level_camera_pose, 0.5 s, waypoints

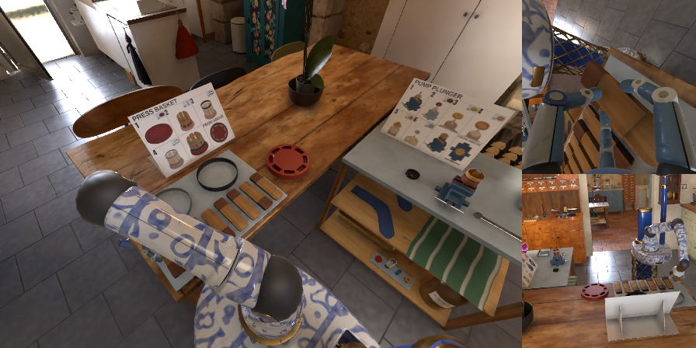R -305 729 281, 45 72 -53, -47 69 55, 38, tips 0 -20 142, 29 10 145, -29 9 145. Base. Camera 1586, 0 76 65, 100 0 0
R424682320545572447453569555038t500500500i500500500m500500500 B500500500

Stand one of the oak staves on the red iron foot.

R444673347504597474468525591023i481496494m519497494
